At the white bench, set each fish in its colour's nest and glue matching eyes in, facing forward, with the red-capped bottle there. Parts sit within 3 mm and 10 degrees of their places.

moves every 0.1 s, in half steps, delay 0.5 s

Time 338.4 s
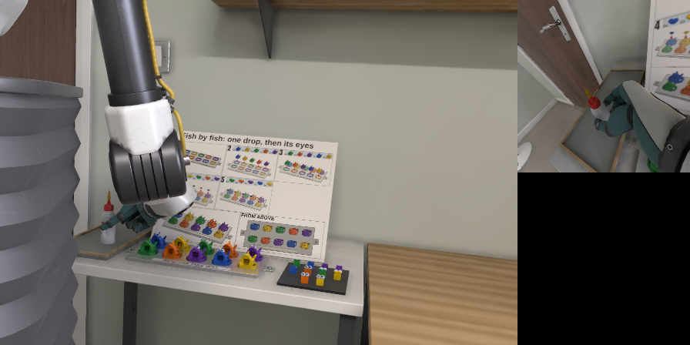C507 R419566514418557503504500600014t515527624i515567625m507544572r490540564l479539558e464517411

R498484499
R504474502501498494500m500500497r499501498l500501498
R511464505505492483500
R523460508509486469500
R535464510510482456500m500501498r500501499l500501499
R548472514507482447500
R558478516506484440500
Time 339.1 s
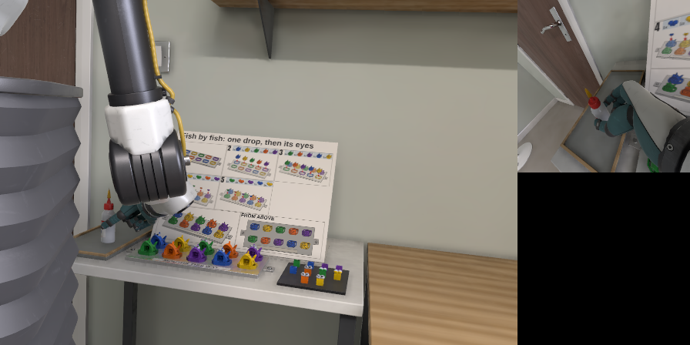C507 R419566514418557503504500600013t515527625i515567625m507544566r491540559l479540553e464518411

R566484513502488438500r500501499
R572486509499492436500
R581490504494498437500
R587494500490504437500
R587498494485510439500
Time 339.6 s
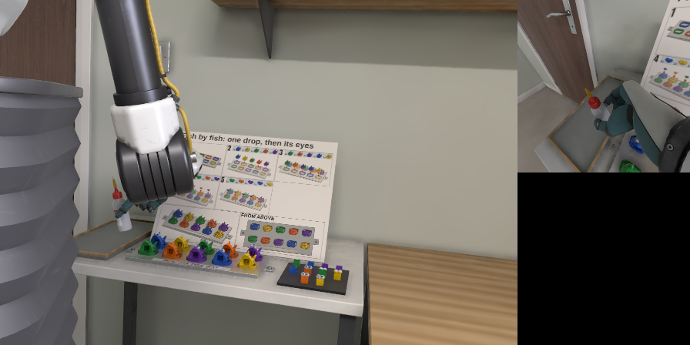C507 R427558516438578499491495599014t515527625i515567625m507545563r490541557l478541551e466517413

R589500490480514439500
R591500486478516439500
R588500481477518440500
R586498478477520442500
R584496475477522442500
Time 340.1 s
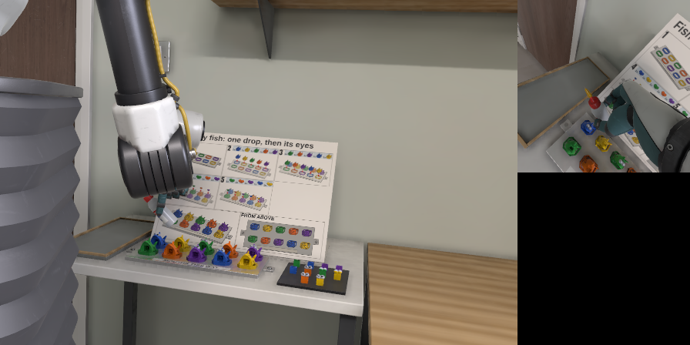C507 R449556518488599494486504599014t515527625i515567625m507545562r490542556l478541551e464516418

R581496473474520443500
R577496472474518443500
R574494468472516443500
R571494467470512442500
R563496468470508442500
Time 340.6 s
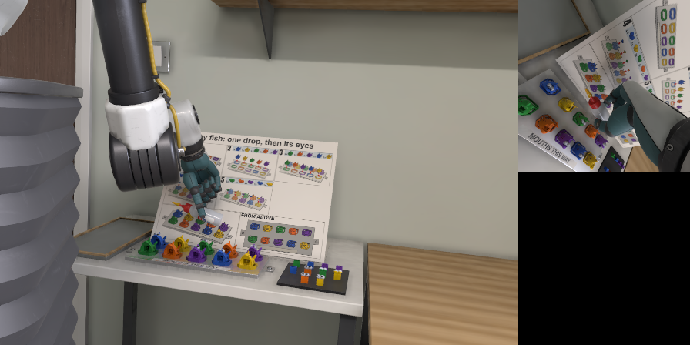C507 R472556514531592477505523597014t515527625i515567625m507545562r490542556l478541551e459515424

R555498467470504444500
R540502473473502452500
R520508483477500462500
R504512491485498474500
R493514497
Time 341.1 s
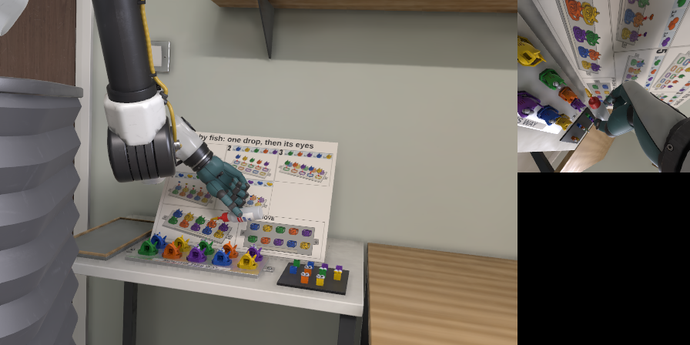C507 R496554506566556449537534586014t515527625i515567625m507545562r490542556l478541551e456513431

R490508498
R492502499500500500500
R497498497
hold
hold
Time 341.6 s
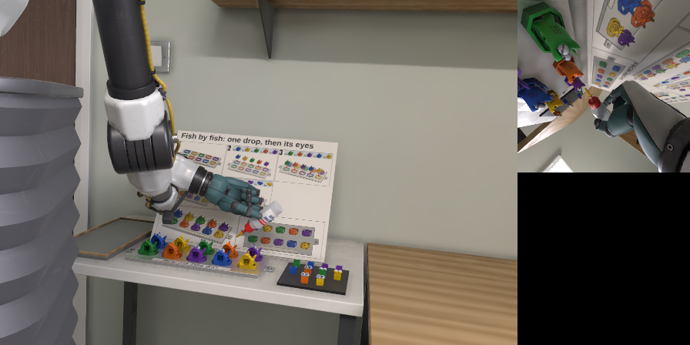C507 R505553501578517440552535578014t515527625i515567625m507545562r490542556l478541551e454511437

hold
R492502499
R487506499
R485508500
R488504502
R493502501
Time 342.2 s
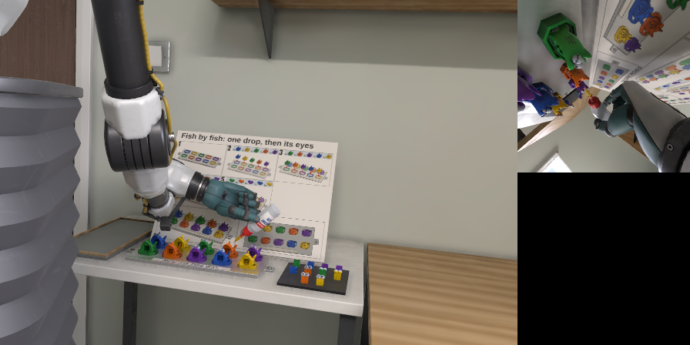C507 R504555500579513440553535578014t515527625i515567625m507545562r490542556l478541551e453511437

R496500500
Rt500509497i502490497r500501499
hold
hold
hold
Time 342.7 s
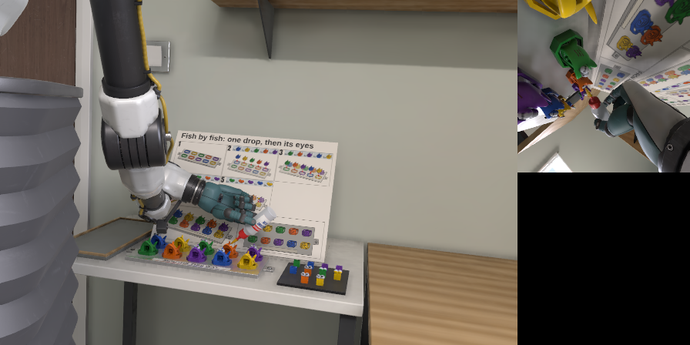C507 R502557501579513440553535578014t515527625i515567625m507545562r490542556l478541551e451510439

hold
hold
hold
R497496497
hold
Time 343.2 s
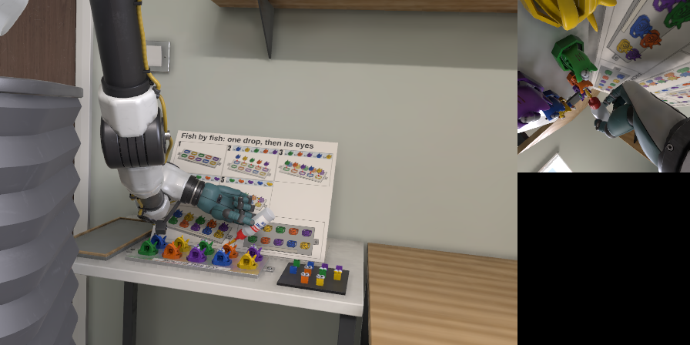C507 R501558501579514440553535578014t515527624i515566625m507545562r490543556l478541551e451510439

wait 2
R503492497
R508486497501500503500
R506480501508502512500
R497480507515502521500
R479486519522502535500
R460494529527500544500
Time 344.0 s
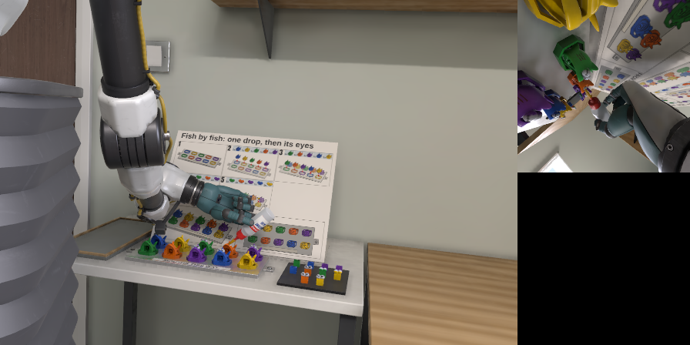C507 R501558501579514440553535578014t515527624i515566625m507545562r490543556l478541551e451510439

R442498534530496552500
R432502536530492556500
R428502537530488556500
R426502536529488556500
R424502531527486555500
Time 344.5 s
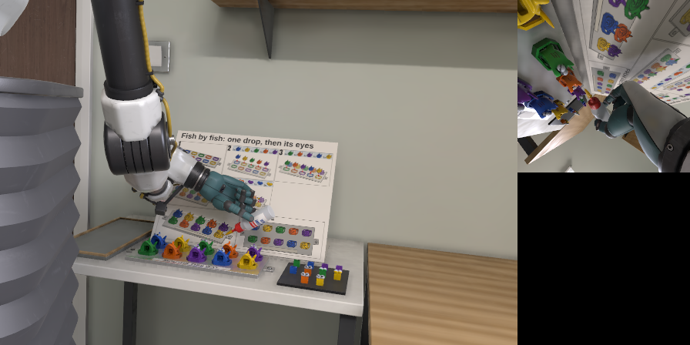C507 R501555502575530442548535580014t515527624i515566625m507545562r490543556l478541551e453512435

R419500531527484555500
R417500526526482557500t502510498i501491498
R416498523526482557500
R415496516526482557500
R413492511523484558500
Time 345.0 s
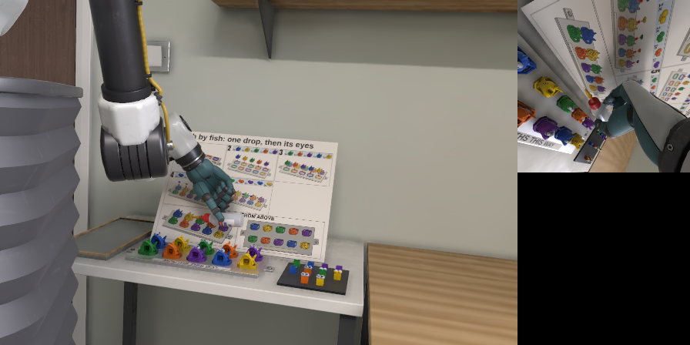C507 R481559514550578462524530593014t515527624i515566625m507545562r490543556l478541551e454514431

R412492504520488561500
R412492497517490562500
R413494489515494563500
R417494485510498563500
R424498479503504564500
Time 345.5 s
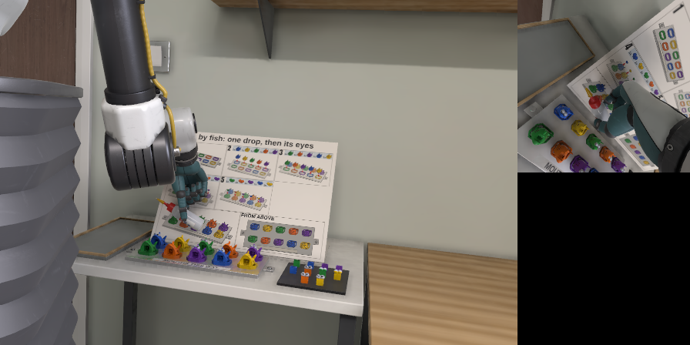C507 R458560521509599488497513599014t516527624i515567625m507545562r490543556l478541551e458516424

R430502477499508565500
R439508474493512562500
R447514476491514557500
R463522480491514546500
R476530485493512532500
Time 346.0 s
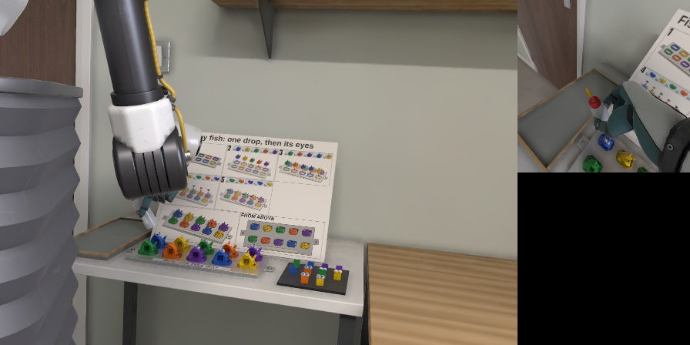C507 R435558520457590499489496599014t516527624i515567625m507545562r490543556l478541551e463517417

R488528493496508516500
R493522497498502506500
R496512498499500502500t500510498
hold
hold
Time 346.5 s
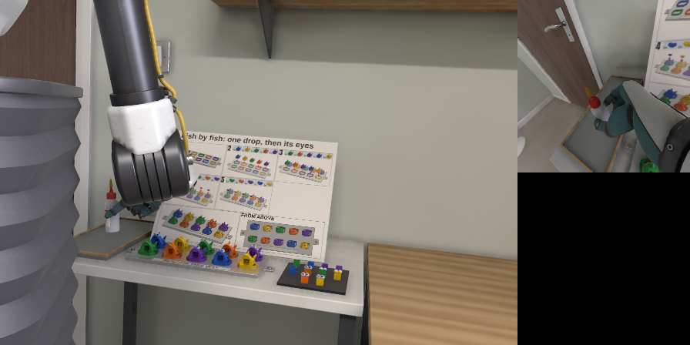C507 R421559515422563502500498600014t516527624i515567625m507545562r490543556l478541551e465517410

hold
R498498499
R498500499
R498504499
R498506499
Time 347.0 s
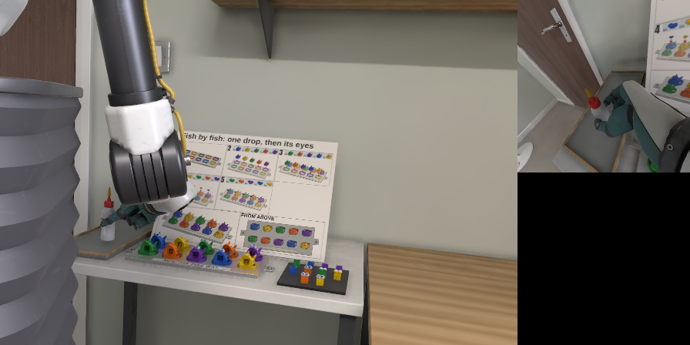C507 R419564514417556503504500600014t515527624i515567625m507545562r490543556l478541551e464518410

R498506499
R500504500t500507499i501493499
Rt500502500i500498500
Rt500499500i500501500
Rt500497500i500503500
Rt500495500i500505500
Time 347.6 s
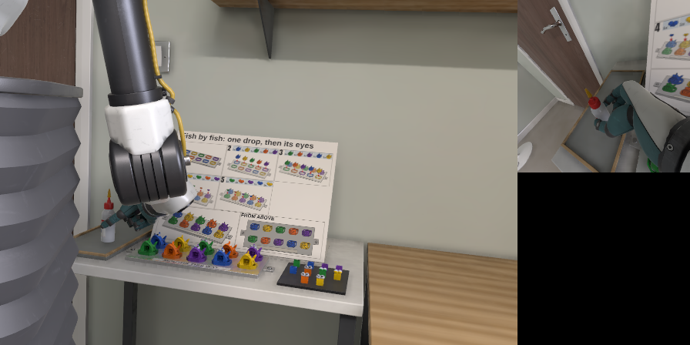C507 R419565514418557503504500600014t515527624i515567625m507545562r490543556l478541551e464517411

Rt500490500i500510500m500499505r500498504l500500503
Rt500492500i500507500m500499506l500499503
Rt500495500m499501507r500498507l501498506
Rm499500506l500499503
Rm500500505r500500504l500500503
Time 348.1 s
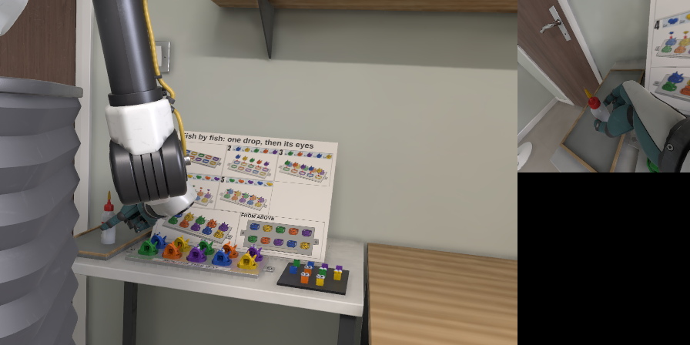C507 R419566514418557503504500600017t515525625i515569626m507545562r490543556l478541551e464517411

Rm500499504r500500502l500500502
Rr500500502
Rr500500502
Rl500500501
hold
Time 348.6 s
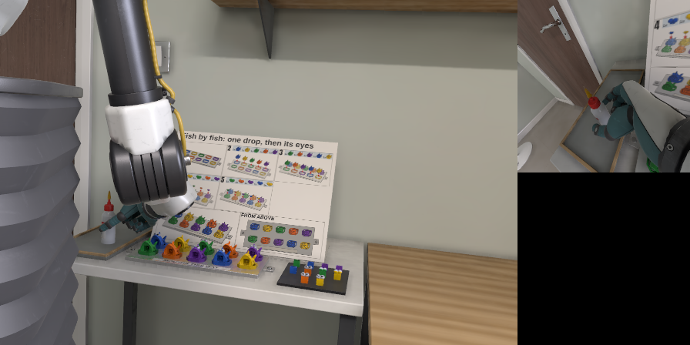C507 R419566514418557503504500600029t515517625i515577626m506545570r490540562l479540556e464517411

hold
Rl501499501
hold
R497498501
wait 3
R503488499
R512478498
R525462498
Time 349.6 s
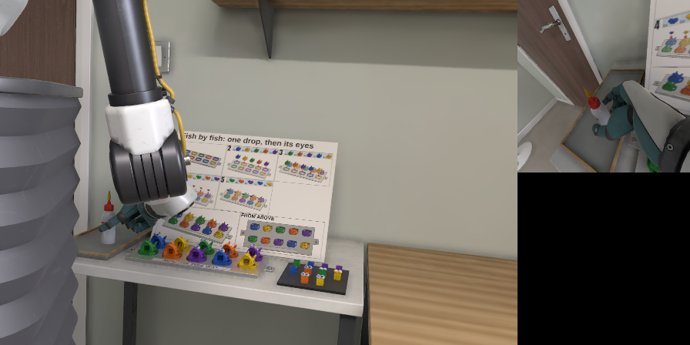C507 R419566514418557503504500600029t515516625i515577626m506544574r490541566l479539560e464517411

R538454497496500498500t500506500i500494500
R555454493489500491500t500512500i500488500
R572464489479500482500t500512500i500487500
R589478486470504474500t500511500i500489500
R599494481463510469500t500504499i500495499l500500499
R605502477460516466500t500503500i500497500l500501500
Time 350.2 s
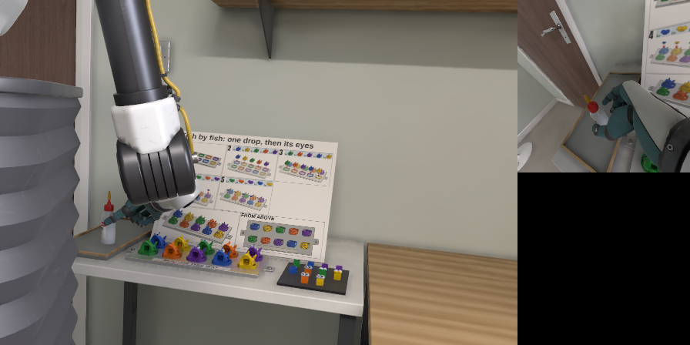C507 R423561514418557503504500600029t515517625i515577626m506544574r490541566l479539560e467517410

R608504476461522464500t500502499i500496499
R609506474463528465500t500506498i501492498m500500498r500500498l500500498
R607508474467532466500t500502500i500498500m500500501r499500500l500499500
R606508471469538465500t500504499i500496499m500500499r500500499l500500499
R606508471471542466500t500498501i500502501m500500501r500500501l500500501
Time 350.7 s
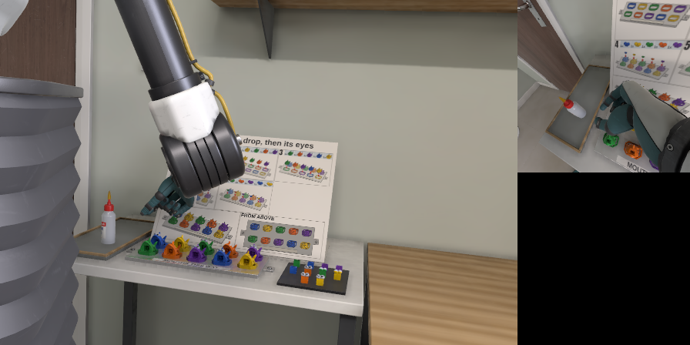C507 R442556511428569493509519598008t515530625i515562626m506544574r490541566l479539559e482512410

R605506468474546465500i500503501m500500501r500500501
R603506468477546466500m500500501
R601506467482550466500
R597504467485552468500
R594504464488554467500
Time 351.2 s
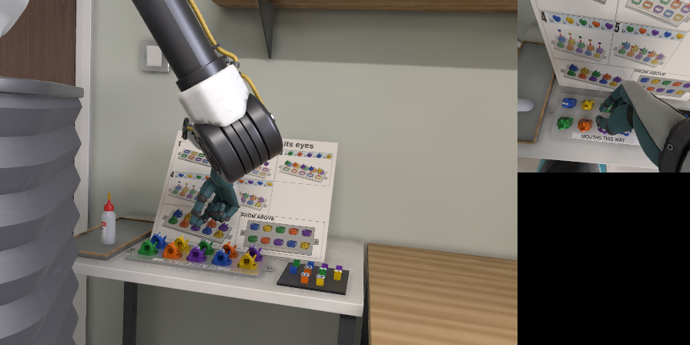C507 R473559503450585485546541579000t515535623i516557625m506544573r490540565l479539559e493506410

R591504465491552466500
R587504463494554467500
R582504465499554467500
R576506465503554468500
R566508467504550469500
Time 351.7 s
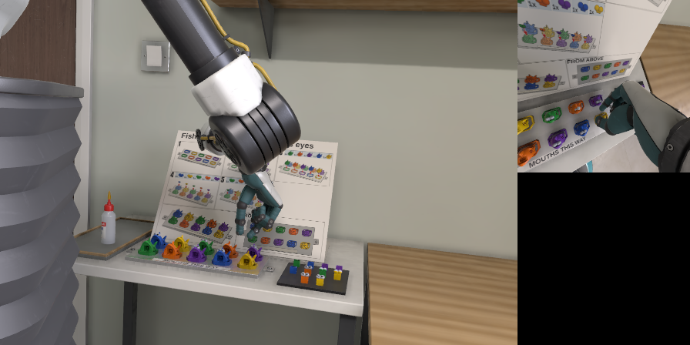C507 R500561495469594487584533544004t515533624i516560626m506544574r490540566l479539559e499502409

R553516473505544472500
R537522479505532478500
R519524486504520486500
R506518496502508494500
R500510500
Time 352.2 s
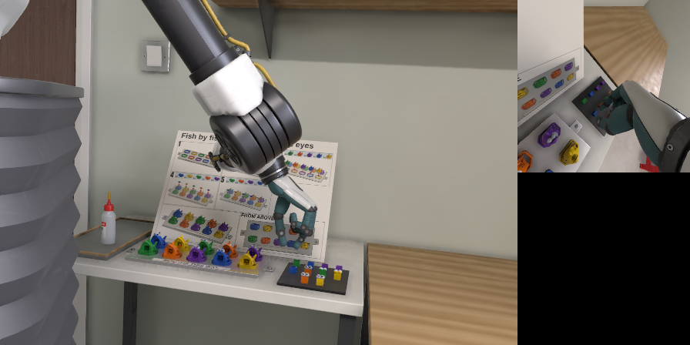C507 R523563487492600495600508498004t515533624i516560626m506544574r490540566l479539559e499502408

hold
R498498499500500500500
hold
hold
R497504501
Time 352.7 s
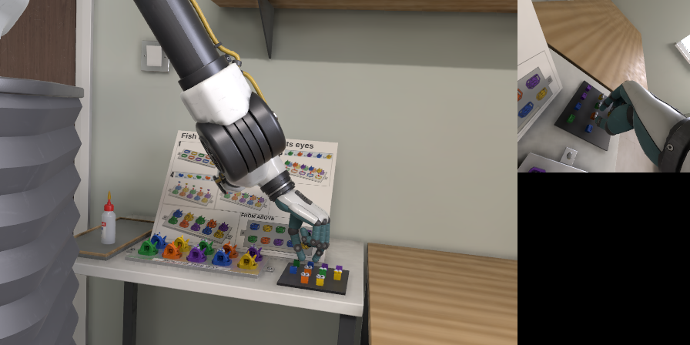C507 R530568483505600499597495478004t515533624i516560626m506544574r490540566l479539559e494505410

R497512501
R498514499
R498512499
R497508501
R497504501
R498502499
Ri499500499
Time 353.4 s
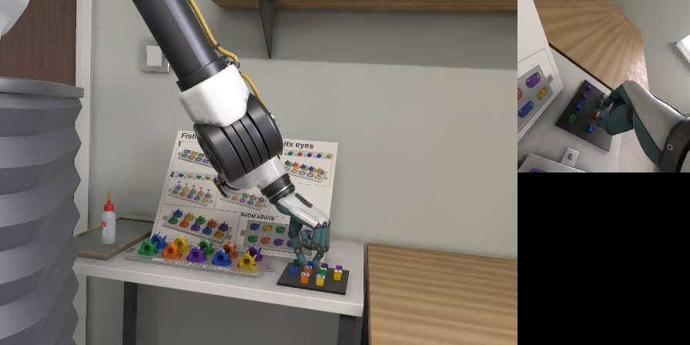C507 R530570483504600499597495478004t515533624i516560626m506544574r490540566l479539559e493506410

R498498499
Rt500502500i500497499
Rt500503499i500496499m500500498r500500499l500500499
Rm500500497r500500498l500500498
Rr500500497
